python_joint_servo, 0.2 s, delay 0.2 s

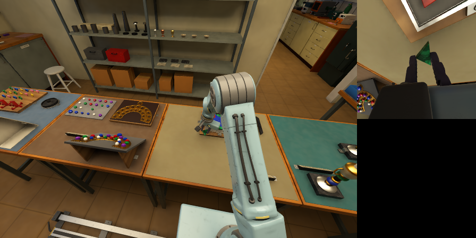R joints -23 44 -14 98 13 47 -2, 583 145 70, -1 11 -99, -28 -96 -10, 26. Torso joints 532. Base. Camera 20 199 702, 70 12 -71, 17 -99 0
arm.servo_j([-0.397, 0.775, -0.243, 1.711, 0.220, 0.814, -0.044])
arm.gripper.move(0.026)
torso.move(0.532)
base.move(0.000, 0.000, 0.000)

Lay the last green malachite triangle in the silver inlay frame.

arm.servo_j([-0.161, 0.864, -0.163, 1.497, 0.131, 0.954, -0.325])
arm.gripper.move(0.000)
